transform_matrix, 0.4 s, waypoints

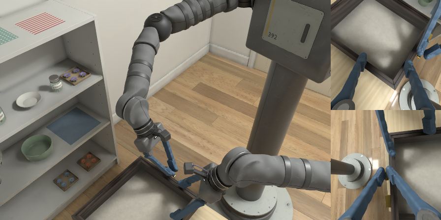R 593 -5 78, -19 51 -84, 96 28 -4, 3. L 641 91 76, 36 -46 -81, -79 -61 0, 96. Camera 988 433 878, -48 -57 -67, -77 64 1
right matrix: -0.216 0.958 -0.188 0.593 0.809 0.284 0.514 -0.005 0.546 -0.041 -0.837 0.078; gripper: 0.003
left matrix: 0.496 -0.792 0.356 0.641 -0.644 -0.610 -0.461 0.091 0.583 0.000 -0.813 0.076; gripper: 0.096

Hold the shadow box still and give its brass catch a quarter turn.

right matrix: -0.223 0.956 -0.190 0.594 0.808 0.291 0.512 -0.005 0.545 -0.039 -0.838 0.077; gripper: 0.024
left matrix: 0.500 -0.792 0.349 0.639 -0.649 -0.610 -0.455 0.092 0.573 0.000 -0.819 0.064
